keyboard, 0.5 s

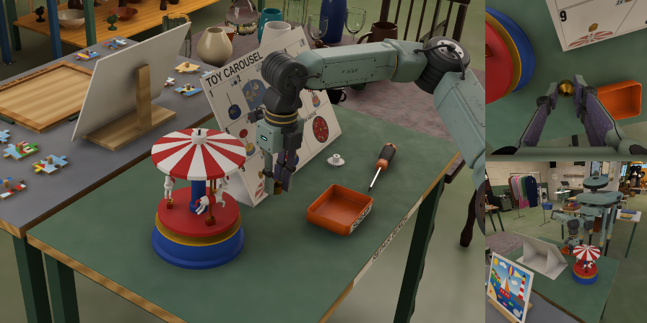R 100 741 1129, 0 100 0, 76 0 64, 24. Base. Camera 835, 2 52 85, 100 -4 0

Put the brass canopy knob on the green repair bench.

> d3 f62 w1 e9 x6
